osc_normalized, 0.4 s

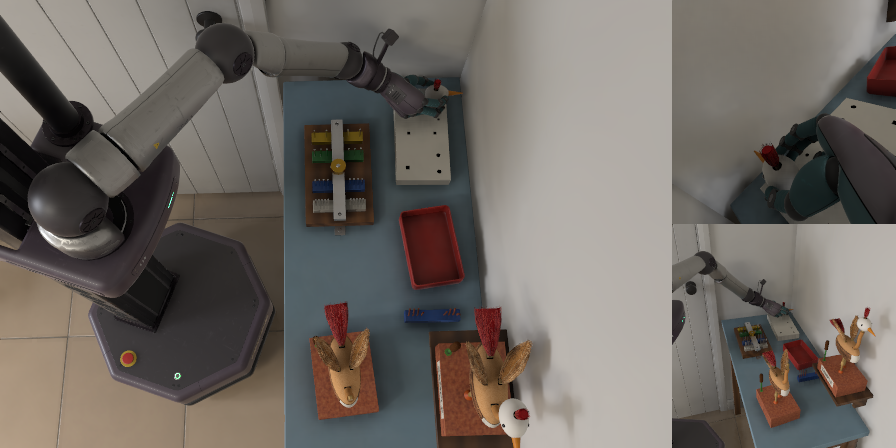R 545 579 864, 54 59 -60, 74 -68 0, 35, tips 15 21 124, 24 71 126, 6 70 125, -10 41 64, -21 39 58. Base. Camera 569 -197 2178, -10 29 -95, 95 32 0

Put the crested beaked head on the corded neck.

[0.001, -0.021, 0.204, 0.003, -0.007, -0.016, 0.61, 0.001, 0.029, -0.012, -0.002, -0.015, -0.004, -0.001, -0.019, -0.009, 0.001, -0.001, -0.027, -0.001, 0.001, -0.017, 0.000, 0.000, 0.000]
